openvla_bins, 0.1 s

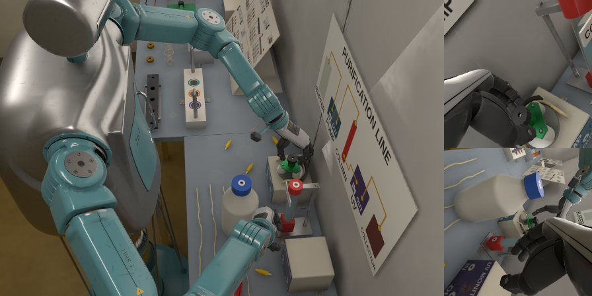R 131 219 1077, 46 57 68, 0 -77 64, 36, tips 15 21 125, 21 72 126, 4 71 125. L 204 30 1283, -1 64 77, -98 -18 13, 35, tips 16 -22 124, 21 -72 126, 4 -72 126. Base. Camera 1146, 1 -64 -77

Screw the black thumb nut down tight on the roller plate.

128 128 128 128 128 128 94 128 128 128 128 128 128 128 128 128 128 128 128 128 101 96 93 128 128 128 128 128 128 128 128 128 128 128 128
